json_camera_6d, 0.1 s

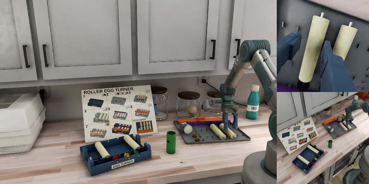R 559 229 1385, 3 99 12, -100 4 -7, 44. Base. Camera 648, -2 -96 -26
{"arm": {"position": [0.559, 0.229, 1.385], "rotation": [0.079, 0.120, -0.990, -0.996, 0.040, -0.075], "gripper": 0.044}, "base": [0.000, 0.000, 0.000]}

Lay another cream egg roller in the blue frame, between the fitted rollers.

{"arm": {"position": [0.557, 0.229, 1.384], "rotation": [0.080, 0.120, -0.990, -0.996, 0.041, -0.076], "gripper": 0.044}, "base": [0.000, 0.000, 0.000]}
